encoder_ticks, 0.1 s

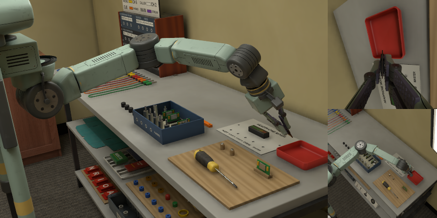R joints -5 102 92 84 108 80 23, 809 -371 94, 51 -8 -86, -83 23 -51, 7. Torso joints 610. Base. Camera -8 -1182 576, 44 83 -34, 86 -50 -8
1994,3206,3093,3001,3272,2954,2309,7,610,0,0,2048

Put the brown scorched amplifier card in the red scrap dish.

2078,3197,3118,2916,3315,2958,2212,0,610,0,0,2048
